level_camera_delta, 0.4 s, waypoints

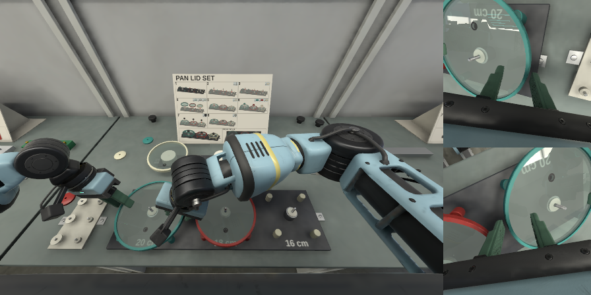R -122 430 156, -33 94 6, -93 -34 15, 44. L -294 430 187, 34 94 -6, -93 34 16, 44. Base. Head 0 46. Camera 495, 0 72 70, 100 0 0

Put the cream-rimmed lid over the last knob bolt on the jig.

R487457610500492500500 L504460596500492500500 B500500500
